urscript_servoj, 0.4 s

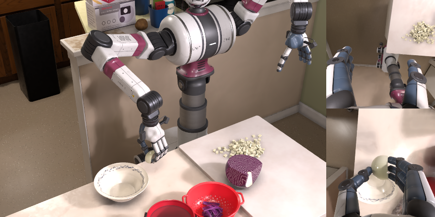R joints 150 64 11 103 -71 -65 -2, 440 -484 119, 0 1 -100, 94 34 0, 35, tips 0 -28 144, 23 24 146, 0 24 146, -23 25 146. L joints 159 20 26 104 -29 -67 121, 460 203 324, 0 0 -100, 0 -100 0, 126, tips 0 76 145, 23 -74 147, 0 -74 147, -23 -74 147. Torso joints 297. Camera 1638 -1159 1210, -72 44 -54, 53 85 -1
servoj([2.6194, 1.1247, 0.1880, 1.7950, -1.2381, -1.1328, -0.0396]) # right
rq_move(185) # right
set_thumb([0.000, -0.028, 0.144]) # right
set_index([0.023, 0.024, 0.146]) # right
set_middle([0.000, 0.024, 0.146]) # right
set_ring([-0.023, 0.025, 0.146]) # right
servoj([2.7822, 0.3508, 0.4467, 1.8145, -0.5020, -1.1686, 2.1152]) # left
rq_move(0) # left
set_thumb([0.000, 0.076, 0.145]) # left
set_index([0.023, -0.074, 0.147]) # left
set_middle([0.000, -0.074, 0.147]) # left
set_ring([-0.023, -0.074, 0.147]) # left
set_torso([0.297])

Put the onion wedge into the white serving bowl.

servoj([2.5510, 1.1826, 0.1967, 1.4915, -1.1934, -1.1880, -0.3446]) # right
rq_move(215) # right
set_thumb([0.000, -0.013, 0.140]) # right
set_index([0.023, 0.016, 0.144]) # right
set_middle([0.000, 0.017, 0.144]) # right
set_ring([-0.023, 0.017, 0.144]) # right
servoj([2.7835, 0.3503, 0.4473, 1.8126, -0.5015, -1.1716, 2.1148]) # left
set_torso([0.296])
